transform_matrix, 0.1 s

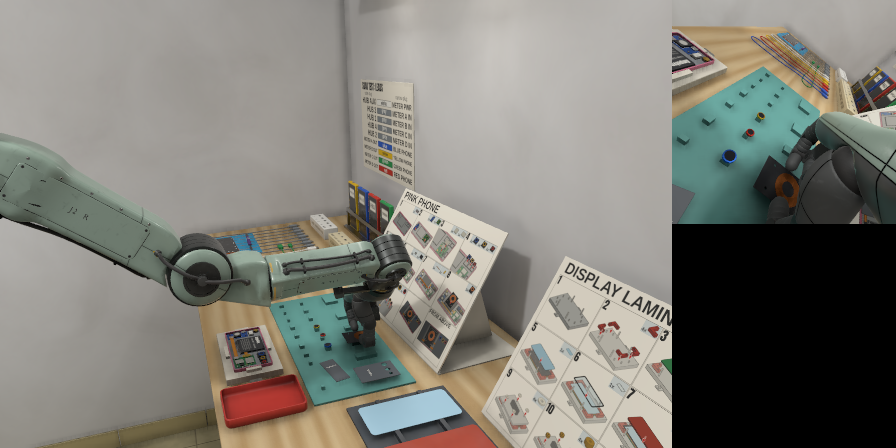R 626 345 14, -1 3 -100, -30 95 3, 22, tips 23 27 129, 23 84 131, 8 52 85, -13 48 75. Camera 619 -724 603, -3 96 -29, 100 1 -5
matrix: -0.953 -0.304 -0.010 0.626 -0.304 0.952 0.026 0.345 0.002 0.028 -1.000 0.014; gripper: 0.022; thumb: 0.023 0.027 0.129; index: 0.023 0.084 0.131; middle: 0.008 0.052 0.085; ring: -0.013 0.048 0.075

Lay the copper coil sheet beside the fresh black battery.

matrix: -0.952 -0.305 -0.011 0.627 -0.305 0.952 0.026 0.345 0.002 0.028 -1.000 0.023; gripper: 0.007; thumb: 0.023 0.031 0.128; index: 0.023 0.081 0.130; middle: 0.009 0.052 0.081; ring: -0.013 0.048 0.072
